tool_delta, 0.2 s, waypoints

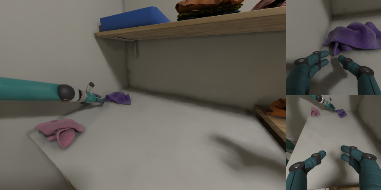R 352 93 119, -65 59 48, 52 -12 85, 36, tips 0 -27 145, 12 25 146, -12 26 146. L -276 282 560, 23 54 81, 90 20 -39, 22, tips 0 20 145, 12 -19 146, -12 -19 147. Base. Head 26 24. Camera 1074, 0 41 91, 100 0 0

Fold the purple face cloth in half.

R500500500500500500501t500500500i500499500m500500500 L499501502501502488501t500501500i500500500m500500500
